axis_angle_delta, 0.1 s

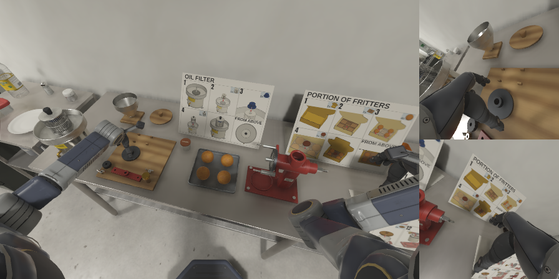R 358 -476 1071, 0 0 -100, 91 -42 0, 96, tips 15 -12 123, 21 106 124, 4 106 125, -13 107 122, -28 104 102. L 602 371 888, 0 0 -100, -86 -51 0, 96, tips 15 9 124, 24 -103 125, 6 -103 125, -10 -40 66, -21 -39 59. Base. Head 0 50. Camera 111 0 1525, 64 0 -77, 0 -100 0

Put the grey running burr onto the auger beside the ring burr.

right position: 0.0 0.0 0.0; thumb: 0.0 0.0 0.0
left position: 0.0 0.0 -1.2; thumb: 0.0 0.0 0.0; index: 0.0 0.0 0.0; middle: 0.0 0.0 0.0; ring: 0.0 0.0 0.0; little: 0.0 0.0 -0.1
